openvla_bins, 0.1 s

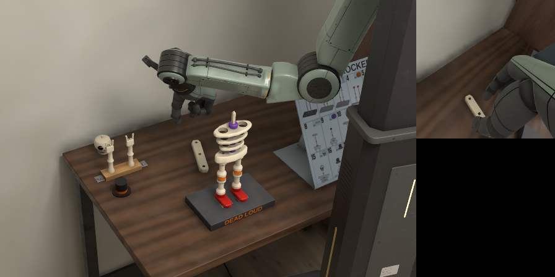R -60 -62 1862, -23 71 67, 72 -34 61, 21, tips 20 27 148, 20 82 150, 8 52 89, -13 49 79. Base. Camera 1216, 3 -80 -60

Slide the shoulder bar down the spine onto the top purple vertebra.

131 137 134 126 141 133 43 128 128 128 128 128 128 128 128 128 128 128 128 128 128 128
